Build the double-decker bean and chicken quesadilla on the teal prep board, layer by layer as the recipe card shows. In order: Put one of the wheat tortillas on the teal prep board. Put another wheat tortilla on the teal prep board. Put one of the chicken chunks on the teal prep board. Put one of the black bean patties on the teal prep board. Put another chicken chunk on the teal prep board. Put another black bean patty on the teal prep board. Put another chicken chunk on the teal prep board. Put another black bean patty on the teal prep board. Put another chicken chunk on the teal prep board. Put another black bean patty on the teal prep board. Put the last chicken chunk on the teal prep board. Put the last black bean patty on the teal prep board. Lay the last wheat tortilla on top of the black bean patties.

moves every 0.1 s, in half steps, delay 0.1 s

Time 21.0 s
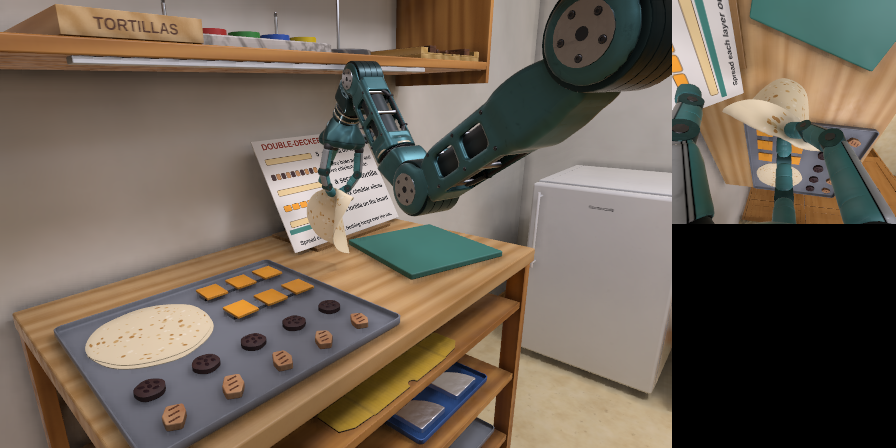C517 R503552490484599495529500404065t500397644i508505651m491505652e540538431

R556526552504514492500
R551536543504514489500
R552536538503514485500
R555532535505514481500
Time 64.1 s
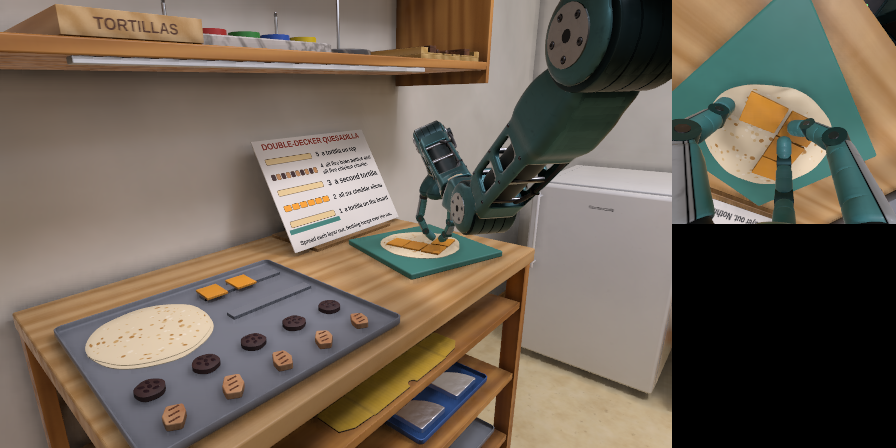C517 R562583504498600499441498419049t500429652i512507652m488507652e562549430

R413490460500466497500t500498500
R405496457500464500500
R403500455498464501500t500498500
R405502454498464501500
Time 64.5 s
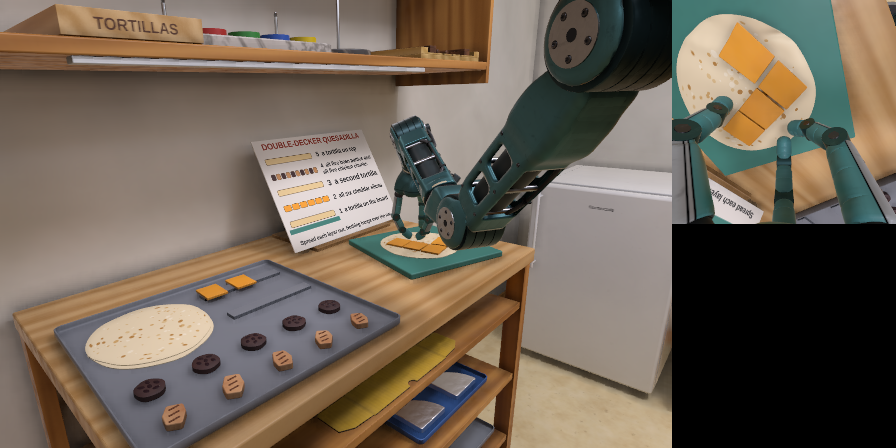C517 R544580496500600501462501408051t500426652i512507652m488507652e555553424

R403500455500464500500
R403500455500464500500
R403500455498464501500
R403500455498464501500
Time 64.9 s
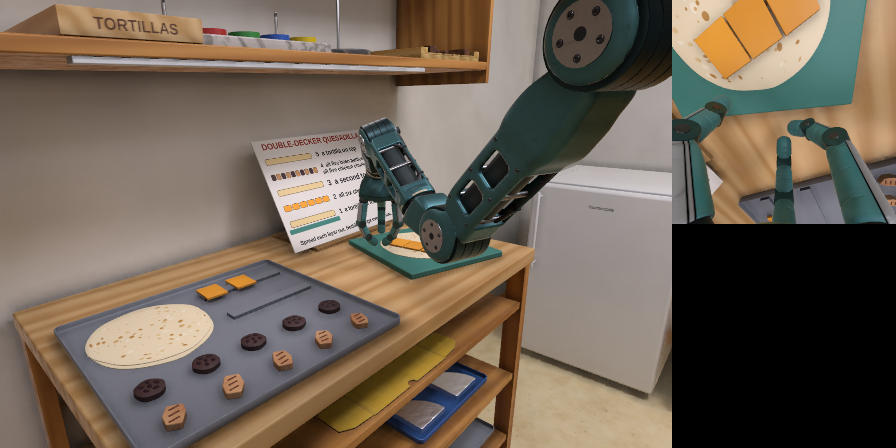C517 R523580486500600501488501401052t500425652i512507652m488507652e547555417

R405500457500464500500
R405500454500464500500
R405500454498464501500
R403500455498464501500
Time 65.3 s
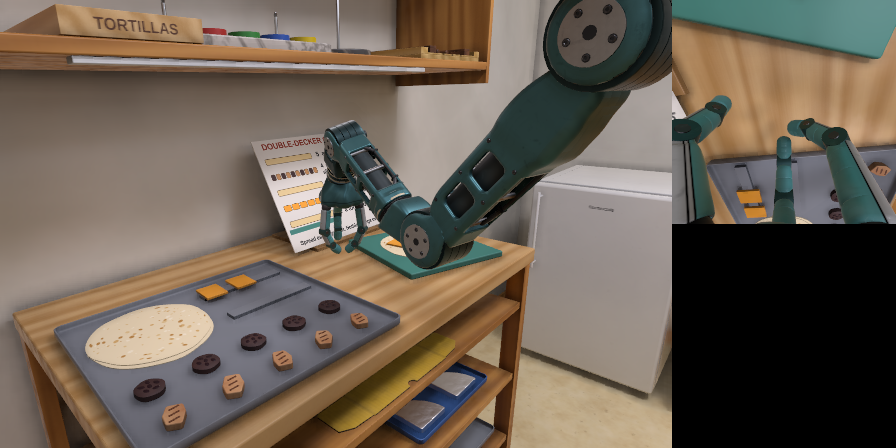C517 R502580477501600500516500401052t500425652i512507652m488507652e539555413

R403500455500466503500
R403498455500466503500
R405500454500466500500
R406500456500466500500
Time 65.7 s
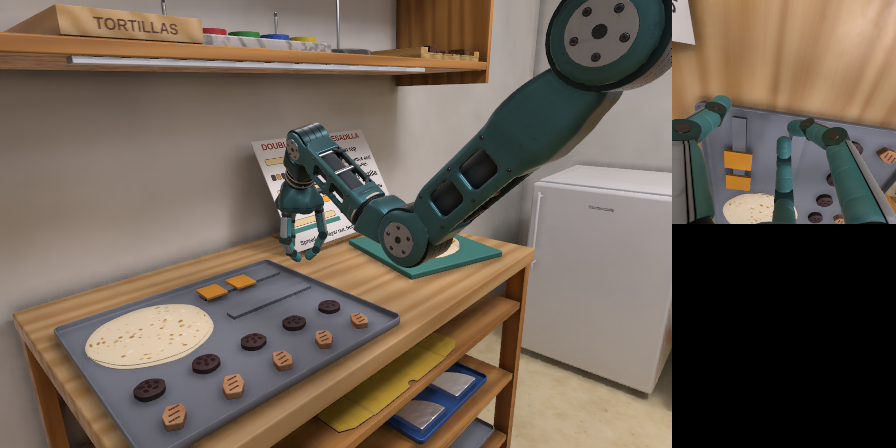C517 R480580467500600500542500409052t500425652i512507652m488507652e530552410

R410504457500466503500
R417508462500468503500
R443520475501480502500
R471528487
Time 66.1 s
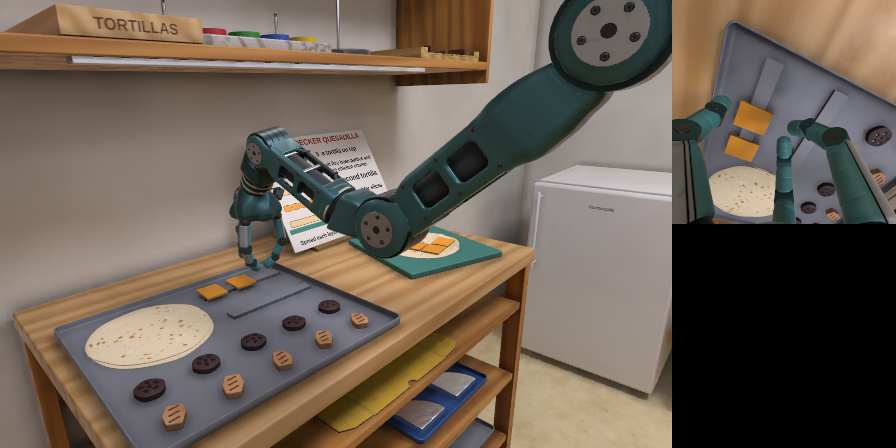C517 R460581458500600500564500423052t500425652i512507652m488507652e521546407

R491522495
R499510498498500501500
hold
hold
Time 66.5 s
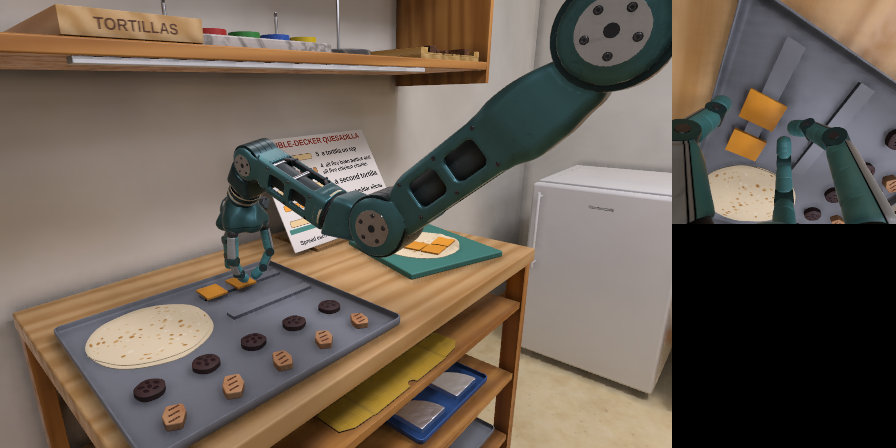C517 R456586456500600500566500425052t500425652i512507652m488507652e520546406

R500516503501498502500
R501532504
R499530508500498500500
R495518512
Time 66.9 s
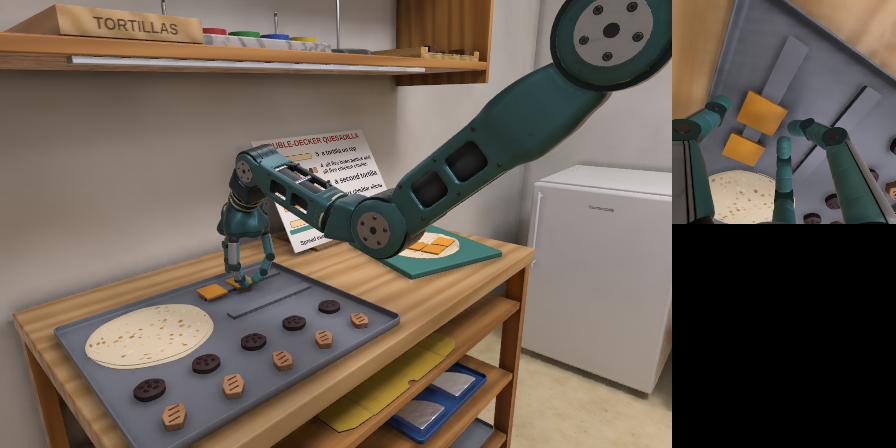C517 R456589456500600500567500426052t500425652i512507652m488507652e521547406

R495508509
hold
R499500498
hold
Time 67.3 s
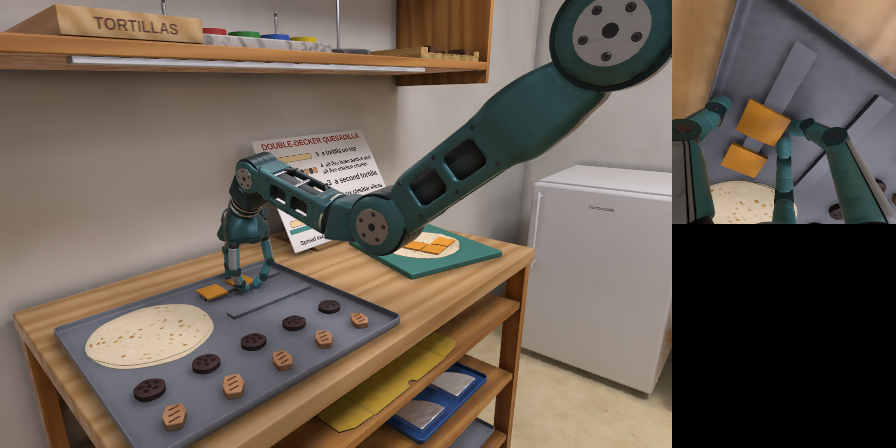C517 R456592458500600500567500426052t500425652i512507652m488507652e520546407

hold
hold
Rt500510502
hold
Rt500510501
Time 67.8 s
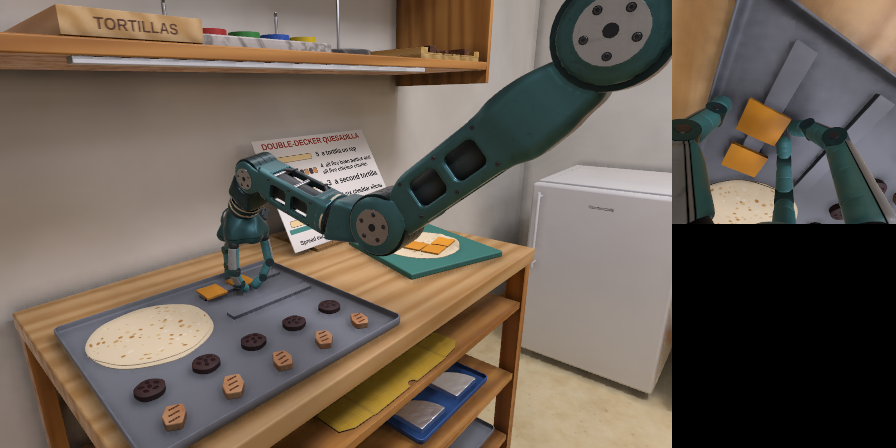C517 R456592458500600500567500426050t500427653i512507652m488507652e520546406

Rt500506500
Rt500505500
Rt500505500
Rt500504499
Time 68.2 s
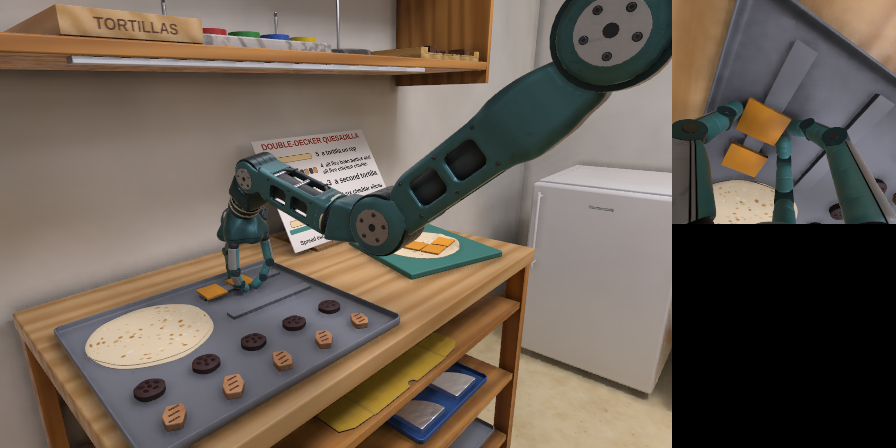C517 R456592458500600500567500426043t500438654i512507652m488507652e520546406

Rt500504499
Rt500504499
Rt500505499
Rt500503499
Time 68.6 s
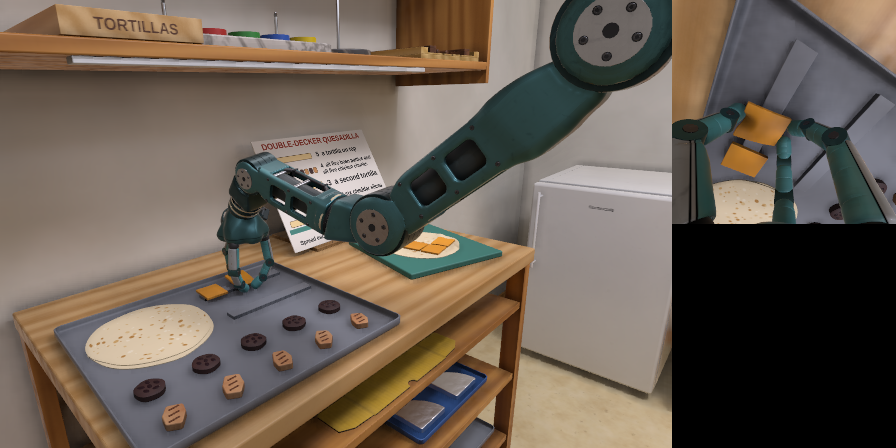C517 R456592458500600500567500426040t500443653i512507652m488507652e520546406

hold
hold
R500478500
R504456502500502500500
